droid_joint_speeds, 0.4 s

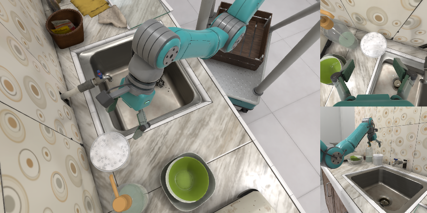R joints 24 46 82 0 -93 0, 1052 -330 1004, 53 -23 -81, -40 -92 0, 96. Camera 1165 -176 1481, -37 -15 -92, -35 94 -1

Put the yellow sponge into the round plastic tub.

done
